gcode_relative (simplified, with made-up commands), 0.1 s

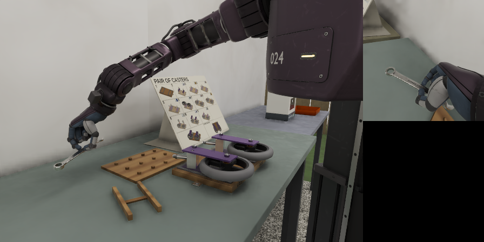R 440 -356 98, 4 18 -98, 83 -56 -6, 4, tips 14 26 91, 15 47 92, 5 38 52, -9 35 47, -18 35 43. Base. Camera 343 292 307, -24 -95 -21, -97 24 1

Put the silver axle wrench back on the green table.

G91 G1 X13.4 Y-10.5 Z-6.4 A0.0 B-0.2 C-0.9 S0.0
